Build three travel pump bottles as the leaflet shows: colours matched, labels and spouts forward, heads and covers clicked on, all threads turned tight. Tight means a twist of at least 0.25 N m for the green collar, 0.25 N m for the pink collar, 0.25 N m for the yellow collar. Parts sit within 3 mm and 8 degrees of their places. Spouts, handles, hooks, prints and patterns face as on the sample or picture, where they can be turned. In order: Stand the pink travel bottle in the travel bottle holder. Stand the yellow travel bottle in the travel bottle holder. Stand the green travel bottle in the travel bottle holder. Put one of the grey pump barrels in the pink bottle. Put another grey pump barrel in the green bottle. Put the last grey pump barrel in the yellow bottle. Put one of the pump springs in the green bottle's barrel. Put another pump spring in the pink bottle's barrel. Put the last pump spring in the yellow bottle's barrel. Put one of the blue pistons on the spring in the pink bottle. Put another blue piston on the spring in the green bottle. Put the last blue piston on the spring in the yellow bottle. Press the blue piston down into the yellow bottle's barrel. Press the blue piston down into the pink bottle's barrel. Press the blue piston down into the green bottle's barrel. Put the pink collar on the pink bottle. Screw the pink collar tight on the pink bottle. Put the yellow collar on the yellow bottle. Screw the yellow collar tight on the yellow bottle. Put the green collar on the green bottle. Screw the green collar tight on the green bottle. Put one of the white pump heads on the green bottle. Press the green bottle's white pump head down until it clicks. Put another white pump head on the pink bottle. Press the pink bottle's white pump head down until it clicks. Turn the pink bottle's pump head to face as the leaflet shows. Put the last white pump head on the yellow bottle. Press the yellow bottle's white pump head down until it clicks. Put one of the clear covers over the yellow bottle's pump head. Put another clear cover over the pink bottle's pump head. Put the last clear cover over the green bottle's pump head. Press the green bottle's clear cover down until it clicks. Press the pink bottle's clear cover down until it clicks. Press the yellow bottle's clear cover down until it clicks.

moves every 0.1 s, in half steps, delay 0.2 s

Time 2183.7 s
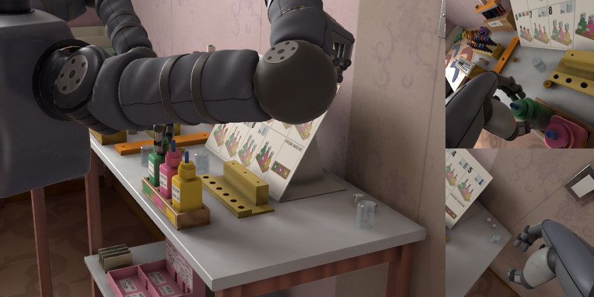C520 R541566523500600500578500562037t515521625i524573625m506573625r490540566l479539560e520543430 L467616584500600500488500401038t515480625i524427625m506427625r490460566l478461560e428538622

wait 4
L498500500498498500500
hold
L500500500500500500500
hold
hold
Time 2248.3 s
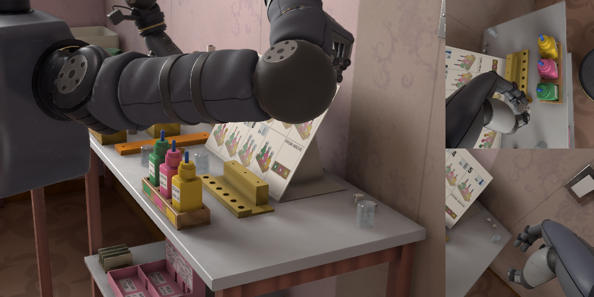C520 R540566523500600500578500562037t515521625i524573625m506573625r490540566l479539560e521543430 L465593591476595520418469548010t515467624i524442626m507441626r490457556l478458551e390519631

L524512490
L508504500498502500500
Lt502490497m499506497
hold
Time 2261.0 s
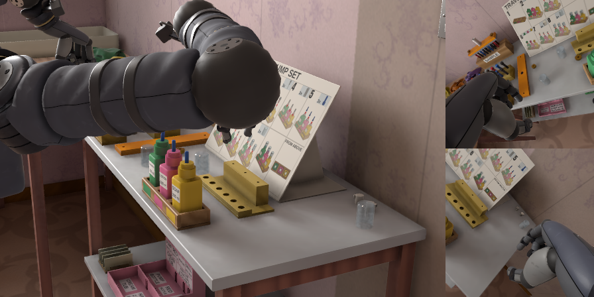C520 R504586512500600499573500569020t515522625i515571626m506544574r490540566l478539560e501541415 L415586607499600500427499431020t515478625i515429625m506457574r490460566l479461560e317538608

B444500500
B451500500
B460500500
B471500500
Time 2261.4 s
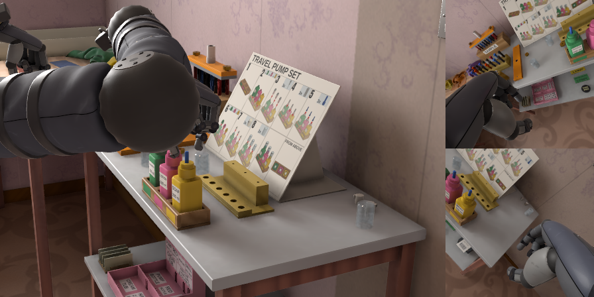C520 R484586493500600500573500569020t515522625i515571626m506544574r490540566l478539560e481541397 L394585587500600500427500431020t515478625i515429625m506457574r490460566l479461560e298538589

B483500500
hold
hold
hold
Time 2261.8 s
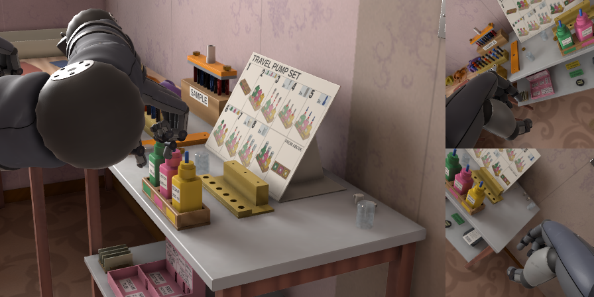C520 R474586484500600500573500569020t515522625i515571626m506544574r490540566l478539560e472541387 L384585578500600500427500431020t515478625i515429625m506457574r490460566l479461560e288538580

hold
hold
hold
hold
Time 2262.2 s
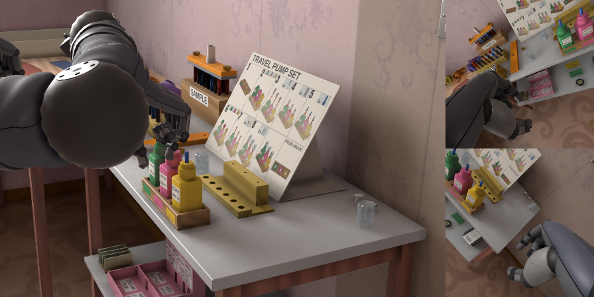C520 R475586485500600499573500569020t515522625i515571626m506544574r490540566l478539560e472541388 L385586579499600500427499431020t515478625i515429625m506457574r490460566l479461560e288538580

hold
hold
R500504498 L500504498
R500512498e500514500 L500512498e500514500
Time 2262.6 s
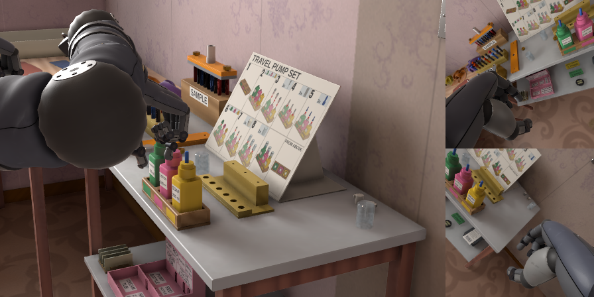C520 R475586484500600500573500569020t515522625i515571626m506544574r490540566l478539560e472541387 L385586579499600500427500431020t515478625i515429625m506457574r490460566l479461560e288538580

R500522500e500524500 L500522500e500524500
R500530502e500532500 L500530502e500532500
R500536502e500536500 L500536502e500536500
R500544500e500542500 L500544500e500542500
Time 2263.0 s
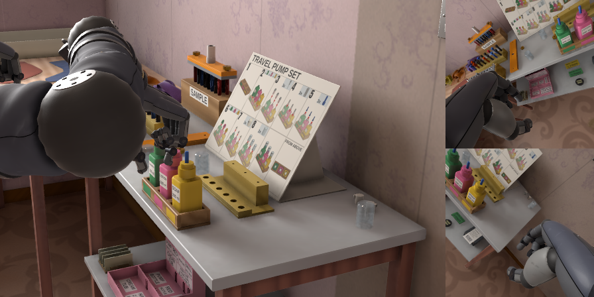C520 R474589484500600500573500569020t515522625i515571626m506544574r490540566l478539560e472544387 L385589578499600500427500431020t515478625i515429625m506457574r490460566l479461560e288541580

R500550498e500546500 L500550498e500546500
R500554500e500548500 L500554498e500548502
R500548500e500546500 L500548500e500546500
R500544500e500544500 L500544500e500544500
